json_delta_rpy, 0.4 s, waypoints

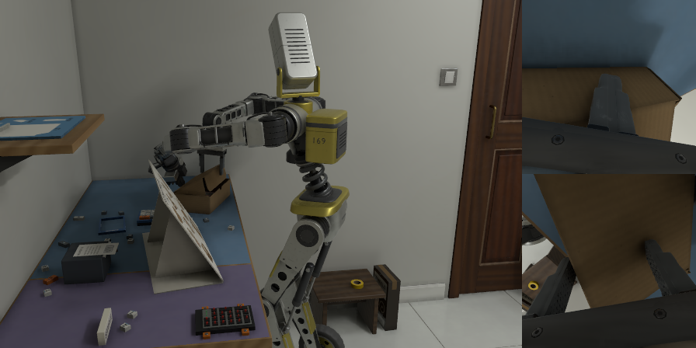R 417 -27 126, 5 0 -100, 99 13 5, 72. L 530 14 54, -5 -51 -86, 18 -85 49, 0. Base. Camera -523 1630 685, 38 -88 -29, -92 -40 -1

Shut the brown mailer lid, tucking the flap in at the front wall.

{"right": {"position": {"x": -4.1, "y": -1.1, "z": -24.8}, "rotation": {"roll": 2.0, "pitch": -12.6, "yaw": -0.4}}, "left": {"position": {"x": 0.0, "y": -1.0, "z": 0.0}, "rotation": {"roll": -0.1, "pitch": -0.1, "yaw": -0.7}}}
